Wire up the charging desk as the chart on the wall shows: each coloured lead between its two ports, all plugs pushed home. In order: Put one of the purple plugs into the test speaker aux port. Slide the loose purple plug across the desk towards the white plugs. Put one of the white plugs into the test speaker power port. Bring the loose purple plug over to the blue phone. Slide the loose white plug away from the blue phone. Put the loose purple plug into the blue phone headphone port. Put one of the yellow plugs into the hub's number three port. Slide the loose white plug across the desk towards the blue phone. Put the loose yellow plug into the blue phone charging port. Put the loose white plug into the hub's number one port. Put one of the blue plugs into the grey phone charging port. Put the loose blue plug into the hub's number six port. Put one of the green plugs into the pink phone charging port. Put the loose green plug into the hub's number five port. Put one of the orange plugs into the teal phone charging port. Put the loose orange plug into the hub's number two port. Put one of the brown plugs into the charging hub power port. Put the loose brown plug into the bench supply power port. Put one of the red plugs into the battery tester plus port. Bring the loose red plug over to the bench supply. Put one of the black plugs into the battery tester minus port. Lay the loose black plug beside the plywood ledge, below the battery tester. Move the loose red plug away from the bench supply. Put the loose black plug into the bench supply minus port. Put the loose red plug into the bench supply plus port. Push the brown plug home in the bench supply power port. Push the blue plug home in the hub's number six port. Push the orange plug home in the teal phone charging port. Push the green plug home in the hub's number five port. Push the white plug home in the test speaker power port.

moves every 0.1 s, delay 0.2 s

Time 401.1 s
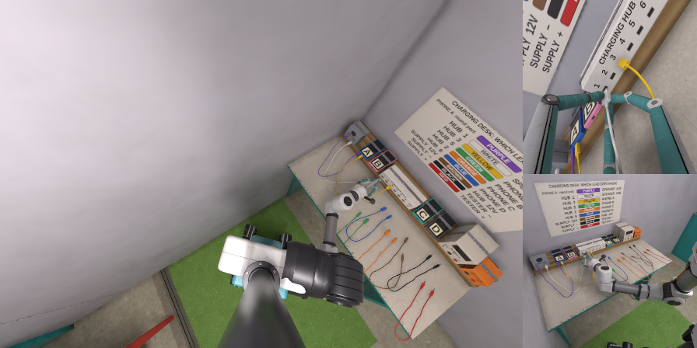C569 R645774346581531550474595484004t500484699i504502699m495502699e556751225

R503506499504490496500t500517494i478487489m522488489
R506508498505485494500t500518493i476486487m524487487
R507507499505484494500t500519493i475486487m525486487
R508506500504486495500
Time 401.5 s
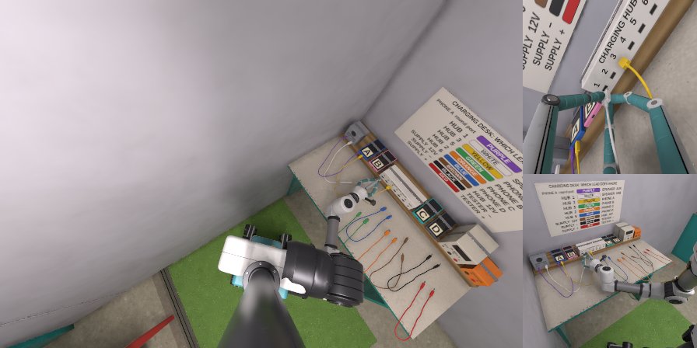C569 R646775346577526557478596485002t500485698i503502699m496502699e560750220

R507505501503490497500
R504504501
R502502501501497499500e504498498
R500501500
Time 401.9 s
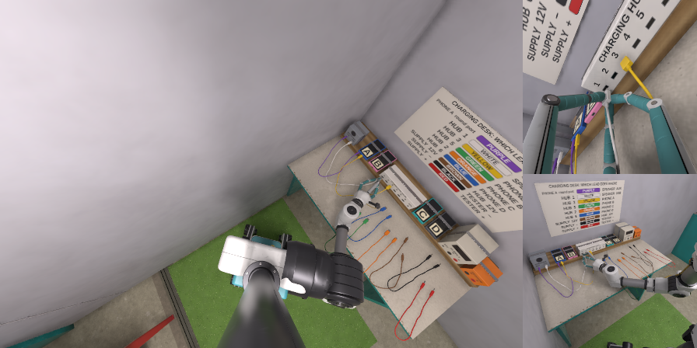C569 R648776348570521568485598486002t500486698i503502699m496502698e566748216

hold
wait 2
R500500500499500499500
R501500501498500498500
R502499502
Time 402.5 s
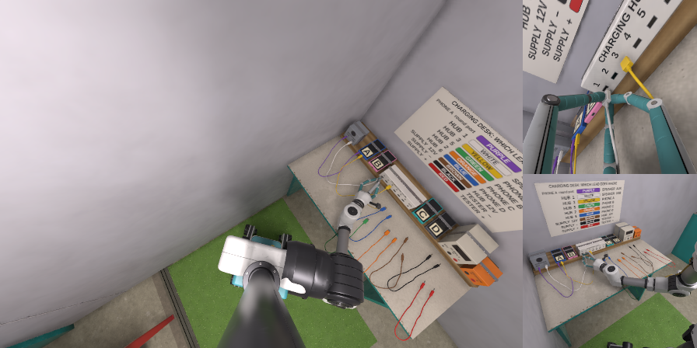C569 R648776348570520569485598486002t500486698i503502699m496502698e565748216

R502500502499500498500
R502500501
R502501501
R503501501
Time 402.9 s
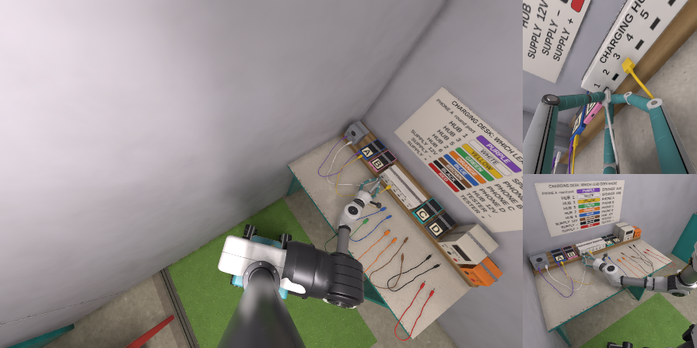C569 R649776348570520568487598484002t500486698i503502699m496502698e566748216

R504500502t500520493i474485485m527485486
R505500503t500522491i470483482m530483483
R506500503t500525490i467481480m534481480
R507500504t500526489i466480479m535480479
